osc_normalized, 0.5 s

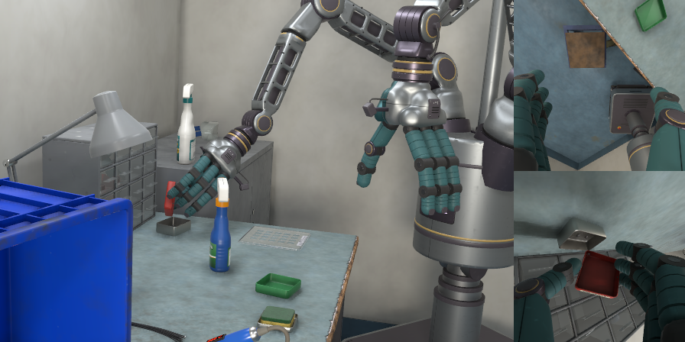R 954 -267 96, 76 5 -64, 20 93 31, 65, tips 0 -50 232, 37 43 234, 0 43 234, -37 51 235. L 753 414 274, 0 0 -100, 0 -100 0, 202, tips 0 120 232, 37 -117 234, 0 -117 234, -37 -117 234. Camera 1765 1417 578, -53 -83 -20, -85 53 5

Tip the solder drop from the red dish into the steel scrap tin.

[-0.069, 0.041, -0.032, -0.261, -0.434, -0.004, 0.51, 0.000, 0.000, 0.000, 0.000, -0.007, 0.000, 0.000, -0.007, 0.000, 0.000, 0.000, 0.000, -0.003, 0.005, 0.000, 0.000, 0.000, 0.001, -1.00, 0.000, 0.000, 0.000, 0.000, 0.000, 0.000, 0.000, 0.000, 0.000, 0.000, 0.000, 0.000]
